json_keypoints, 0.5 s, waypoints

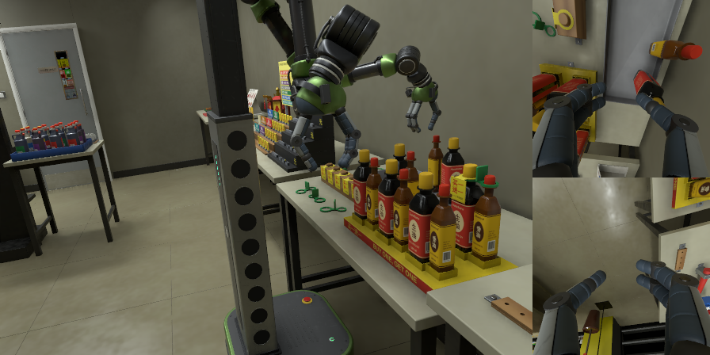R -40 -641 359, -3 -21 -98, 99 -17 1, 42, tips 0 -30 145, 12 29 147, -12 29 146. L 530 -154 282, -3 -1 -100, 100 4 -3, 41, tips 0 29 145, 12 -29 147, -12 -29 147. Base. Camera -302 -1251 536, 22 93 -29, 96 -26 -10
{"right": {"points": [-36.8, -615.5, 476.1, -70.2, -635.6, 358.5, -9.5, -645.8, 359.2], "thumb": [0.0, -30.0, 145.0], "index": [11.5, 28.8, 146.7], "middle": [-11.5, 28.6, 146.4]}, "left": {"points": [533.9, -152.4, 402.0, 560.5, -152.7, 281.0, 499.3, -155.1, 283.1], "thumb": [0.0, 29.5, 145.1], "index": [11.5, -28.5, 146.8], "middle": [-11.5, -29.2, 146.8]}, "base": [0.0, 0.0, 0.000]}

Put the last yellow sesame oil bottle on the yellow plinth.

{"right": {"points": [-36.8, -615.6, 476.2, -70.4, -635.6, 358.6, -9.5, -645.9, 359.2], "thumb": [0.0, -29.5, 145.1], "index": [11.5, 28.9, 146.6], "middle": [-11.5, 28.5, 146.2]}, "left": {"points": [644.5, -85.2, 387.4, 671.6, -93.8, 266.8, 612.8, -75.4, 268.1], "thumb": [0.0, 29.4, 145.2], "index": [11.5, -28.2, 146.8], "middle": [-11.5, -29.1, 146.7]}, "base": [-0.1, 0.0, 0.000]}
